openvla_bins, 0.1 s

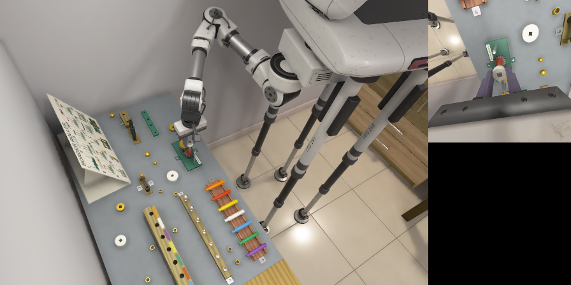R -95 -3 1157, -9 59 81, -86 37 -36, 27. Base. Camera 1056, 10 -58 -81

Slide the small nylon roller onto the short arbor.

127 131 132 128 128 128 0 128 128 128
